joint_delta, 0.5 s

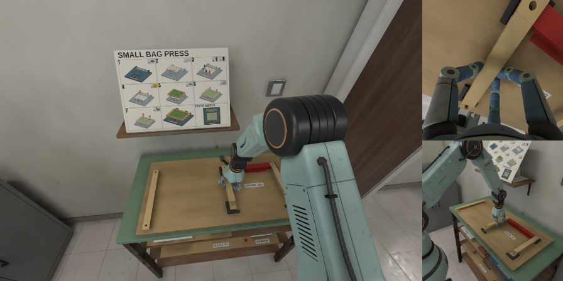R joints -2 36 105 9 25 85, 500 37 46, 10 7 -99, -1 -100 -7, 20, tips 0 -27 147, 7 11 141, -8 11 141. Torso joints 282. Base. Camera 56 197 741, 74 -11 -66, -15 -99 0

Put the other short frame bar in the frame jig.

R503513487500500505485t500524490i490486491m510488491 B500500500
